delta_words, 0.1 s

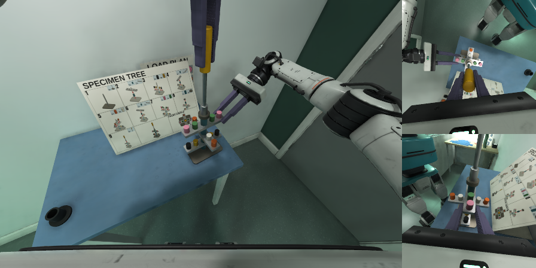R 74 350 383, -69 57 -44, -53 0 85, 36. L 10 128 342, 0 100 0, -62 0 -79, 27. Base. Head 0 50. Camera 1307, 0 76 64, 100 0 0

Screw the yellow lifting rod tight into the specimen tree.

R right 0 tipaway 0 close 9 L near 1 cw 27 close 12 B500500500
